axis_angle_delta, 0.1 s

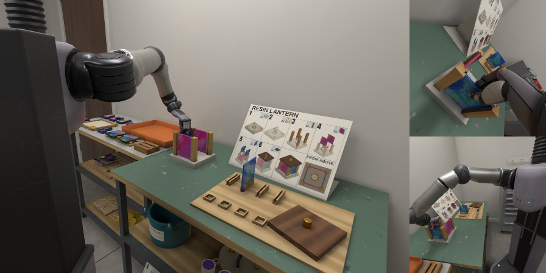R 540 -319 122, -3 -3 -100, -63 -77 4, 2, tips 13 33 105, 17 48 105, 3 48 104, -9 34 56. Base. Camera -489 -350 438, 95 -6 -31, -5 -100 4

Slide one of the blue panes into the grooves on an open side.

position: 0.0 0.0 0.0; gripper: 0.6; thumb: 0.0 -0.1 -0.1; index: -0.1 0.3 0.0; middle: 0.0 0.3 0.0; ring: 0.0 0.0 0.0
base: 0.0 0.0 0.0
